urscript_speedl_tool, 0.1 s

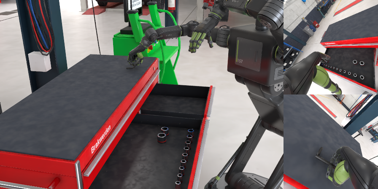R -60 622 1959, 0 100 0, -97 0 23, 0, tips 17 35 106, 19 55 108, 6 44 67, -10 40 60, -21 40 54. L 260 386 1465, 0 100 0, 87 0 50, 96, tips 15 12 123, 21 -106 124, 4 -106 125, -13 -107 122, -28 -104 102. Camera 1606, -1 38 92, 100 3 0

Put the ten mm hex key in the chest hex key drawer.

speedl(in_tool([-0.001, -0.004, -0.046, 0.00, 0.00, 0.00]), a=5) # right
rq_move(255) # right
set_thumb([0.000, 0.000, 0.000]) # right
set_index([0.000, 0.000, 0.000]) # right
set_middle([0.000, 0.000, 0.000]) # right
set_ring([0.000, 0.000, 0.000]) # right
set_little([0.000, 0.000, 0.000]) # right
speedl(in_tool([0.000, 0.000, 0.000, 0.00, 0.00, 0.00]), a=5) # left
rq_move(0) # left
set_thumb([0.000, 0.000, 0.000]) # left
set_index([0.000, 0.000, 0.000]) # left
set_middle([0.000, 0.000, 0.000]) # left
set_ring([0.000, 0.000, 0.000]) # left
set_little([0.000, 0.000, 0.000]) # left
